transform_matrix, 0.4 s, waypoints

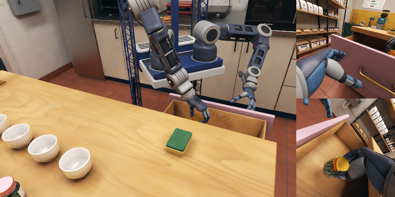R 604 -110 842, -1 -1 -100, 77 64 -1, 46, tips 13 10 104, 17 68 105, 3 69 106, -11 62 102. L 568 137 810, 12 -86 -50, -99 -14 -1, 81, tips 13 10 103, 18 -89 104, 4 -90 105, -10 -90 102. Camera 1257 -499 1456, -81 20 -56, 29 96 -7
right matrix: -0.640 0.769 -0.007 0.604 0.769 0.640 -0.010 -0.110 -0.003 -0.011 -1.000 0.842; gripper: 0.046; thumb: 0.013 0.010 0.104; index: 0.017 0.068 0.105; middle: 0.003 0.069 0.106; ring: -0.011 0.062 0.102
left matrix: 0.064 -0.990 0.124 0.568 -0.496 -0.139 -0.857 0.137 0.866 -0.007 -0.500 0.810; gripper: 0.081; thumb: 0.013 0.010 0.103; index: 0.018 -0.089 0.104; middle: 0.004 -0.090 0.105; ring: -0.010 -0.090 0.102

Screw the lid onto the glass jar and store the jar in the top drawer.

right matrix: -0.757 0.653 -0.007 0.604 0.653 0.757 -0.010 -0.111 -0.001 -0.012 -1.000 0.782; gripper: 0.029; thumb: 0.015 0.048 0.092; index: 0.017 0.045 0.099; middle: 0.004 0.055 0.103; ring: -0.010 0.058 0.101
left matrix: 0.064 -0.991 0.121 0.568 -0.494 -0.137 -0.858 0.136 0.867 -0.005 -0.498 0.810; thumb: 0.012 0.011 0.103; ring: -0.010 -0.090 0.103
